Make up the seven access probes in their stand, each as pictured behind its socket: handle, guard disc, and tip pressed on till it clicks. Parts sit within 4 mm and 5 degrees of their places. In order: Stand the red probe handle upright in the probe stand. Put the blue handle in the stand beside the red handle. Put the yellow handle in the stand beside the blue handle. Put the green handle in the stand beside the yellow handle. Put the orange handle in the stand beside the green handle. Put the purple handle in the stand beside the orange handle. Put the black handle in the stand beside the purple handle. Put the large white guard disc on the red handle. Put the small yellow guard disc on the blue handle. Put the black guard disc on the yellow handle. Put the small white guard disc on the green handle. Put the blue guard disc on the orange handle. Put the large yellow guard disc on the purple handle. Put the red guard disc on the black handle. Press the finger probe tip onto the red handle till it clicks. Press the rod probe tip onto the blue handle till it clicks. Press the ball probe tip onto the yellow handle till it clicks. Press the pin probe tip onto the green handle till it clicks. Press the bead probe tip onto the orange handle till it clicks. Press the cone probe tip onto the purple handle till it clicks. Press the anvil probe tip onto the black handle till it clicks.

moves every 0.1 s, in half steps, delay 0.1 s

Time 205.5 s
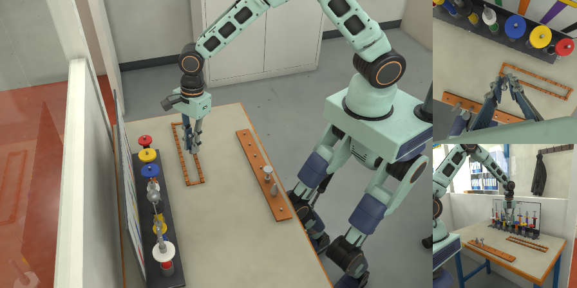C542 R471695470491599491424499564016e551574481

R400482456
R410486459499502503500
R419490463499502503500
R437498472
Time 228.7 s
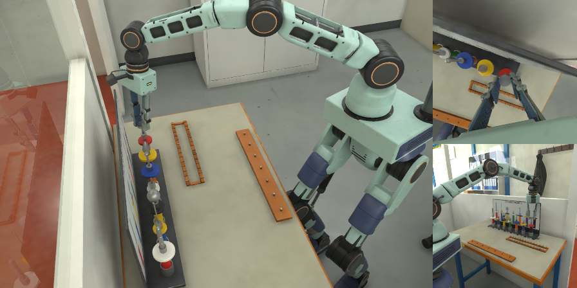C542 R434689493490599490425499566028e527604492

R502532499
R503530501
hold
R500520500
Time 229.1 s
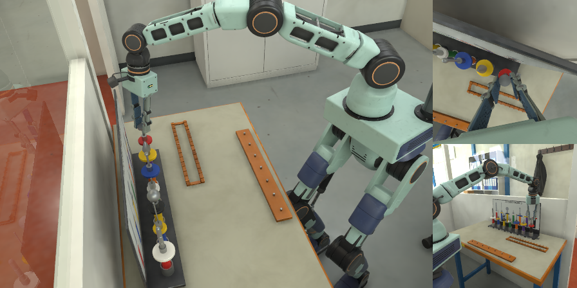C542 R434690493489599489425499566028e527604492

R500510500
R502500499
R502494499
R502492499
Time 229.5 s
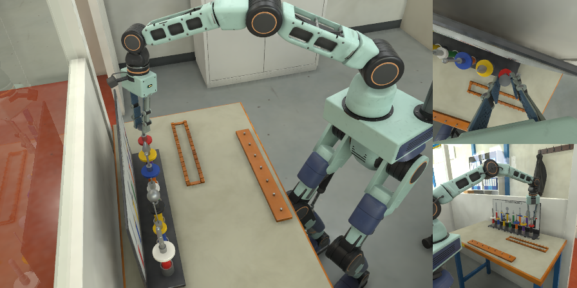C542 R434690493490599490425499566028e527604492

hold
hold
R500498500
hold
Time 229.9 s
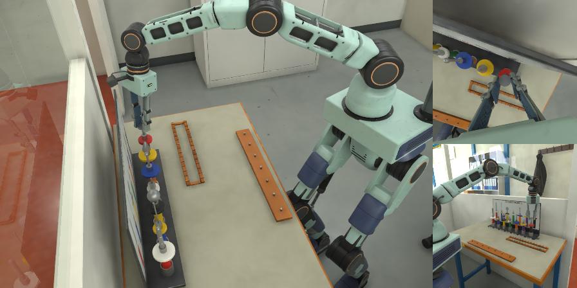C542 R434689492490599490425499566028e527603492

R500504500
R500508500
hold
hold
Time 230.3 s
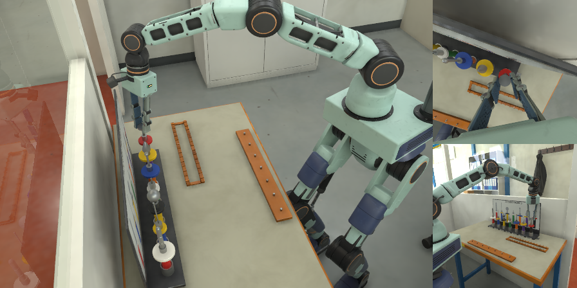C542 R434690492490599490425499566028e527604492

hold
R500500500500500500540
R500500500500500500540
R500500500500500500540
R500500500500500500540
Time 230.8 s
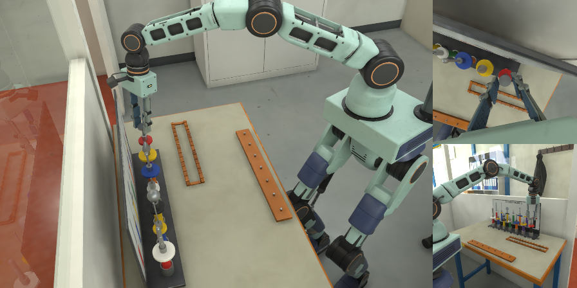C542 R434690492490599490425499566040e527604492

R500500500500500500540
R500500500500500500532
hold
hold
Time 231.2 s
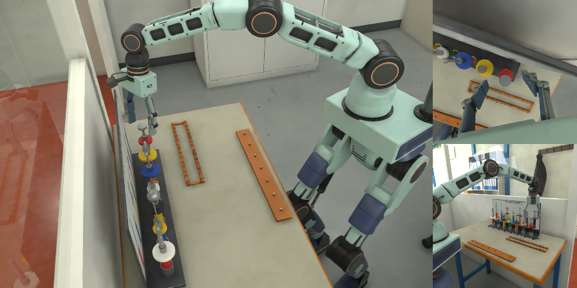C542 R434690492490599490425499566092e527604492

R504498505
R511492513
R520480525
R530466535
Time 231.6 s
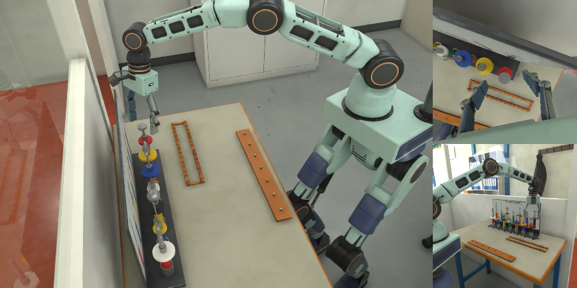C542 R435689494490599490425499566092e527602492

R537448543
R540428546499500498500
R537418543
R530418537
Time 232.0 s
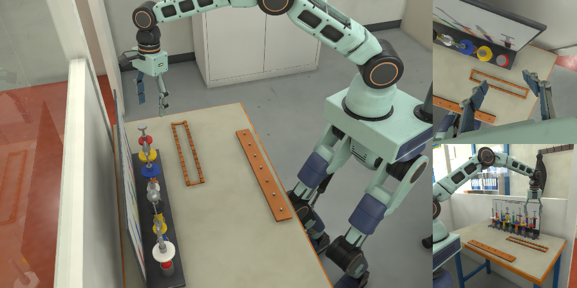C542 R443676503490599489425500566092e534591496

R523428526
R516440518
R511458513
R506480506
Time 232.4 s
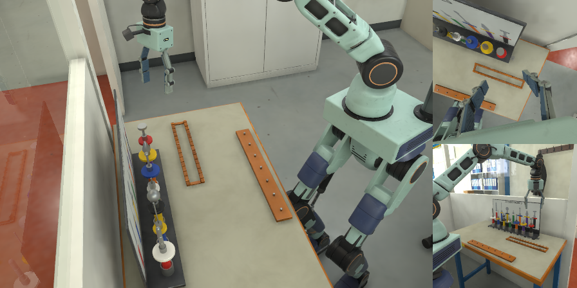C542 R448662509490599490425500566092e540584498

R503494503
hold
hold
hold
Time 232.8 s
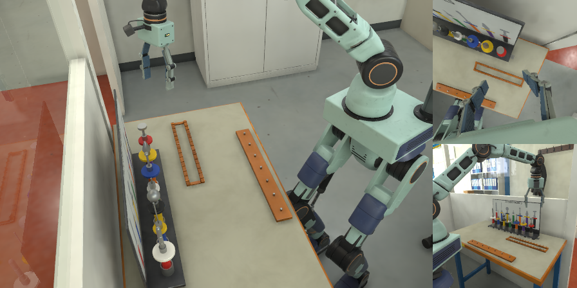C542 R449660510491599490425500566092e541583499

hold
hold
hold
hold
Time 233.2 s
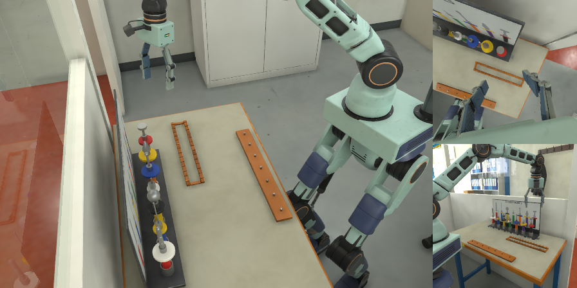C542 R449660509491599490425500566092e541583499

hold
hold
hold
hold
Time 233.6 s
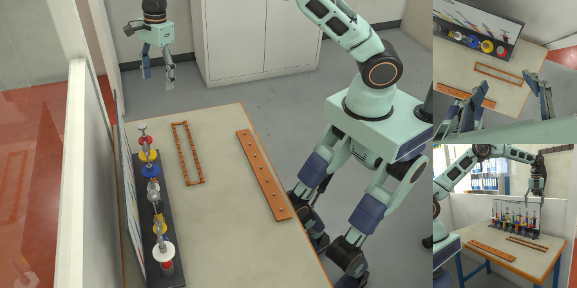C542 R449660509491599490425500566092e541583499

done
